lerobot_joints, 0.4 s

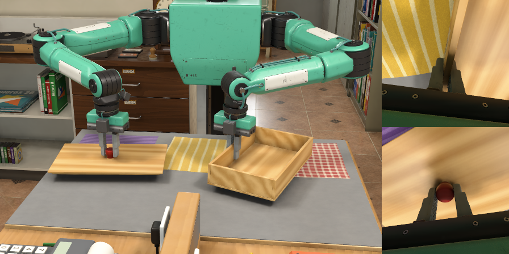R joints 87 45 -92 93 -92 86 -123, 632 -262 69, -1 0 -100, 16 99 0, 27. L joints 89 29 -96 97 89 -83 46, 593 95 62, -1 -1 -100, 37 93 -1, 8. Torso joints 541. Base. Camera 2014 151 711, -92 -12 -37, -12 99 0
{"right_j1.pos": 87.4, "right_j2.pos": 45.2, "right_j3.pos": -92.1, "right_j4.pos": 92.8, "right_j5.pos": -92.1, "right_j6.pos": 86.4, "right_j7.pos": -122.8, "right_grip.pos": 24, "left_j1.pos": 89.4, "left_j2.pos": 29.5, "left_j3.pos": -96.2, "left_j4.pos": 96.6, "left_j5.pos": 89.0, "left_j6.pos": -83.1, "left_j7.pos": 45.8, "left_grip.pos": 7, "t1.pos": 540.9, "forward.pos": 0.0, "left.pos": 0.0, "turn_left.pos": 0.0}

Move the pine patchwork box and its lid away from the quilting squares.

{"right_j1.pos": 87.7, "right_j2.pos": 41.1, "right_j3.pos": -91.7, "right_j4.pos": 83.8, "right_j5.pos": -91.9, "right_j6.pos": 86.9, "right_j7.pos": -126.3, "right_grip.pos": 0, "left_j1.pos": 90.6, "left_j2.pos": 26.7, "left_j3.pos": -97.1, "left_j4.pos": 92.4, "left_j5.pos": 90.1, "left_j6.pos": -83.1, "left_j7.pos": 25.0, "left_grip.pos": 0, "t1.pos": 537.6, "forward.pos": -0.1, "left.pos": -0.1, "turn_left.pos": 0.0}
